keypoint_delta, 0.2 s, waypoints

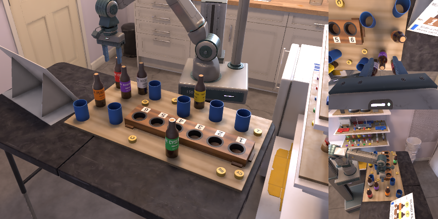R -226 611 1233, 1 100 0, -92 1 39, 52. Base. Camera 851, -1 58 81, 100 1 0

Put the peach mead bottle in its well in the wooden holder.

R453517492503501498496500503 B500500500
